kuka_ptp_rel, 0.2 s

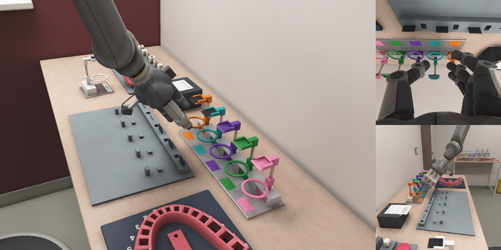R joints -3 44 16 119 2 -20 -101, 635 221 991, 52 32 -80, -50 86 1, 41, tips 0 -33 176, 30 39 178, 0 31 177, -30 38 178. Torso joints 926. Base. Camera 722 -516 1463, -8 83 -56, 99 12 4

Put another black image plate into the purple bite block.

PTP_REL {A1 -6.08, A2 -0.85, A3 -4.69, A4 -5.18, A5 -0.90, A6 15.86, A7 -3.44}
GRIP(40.3)
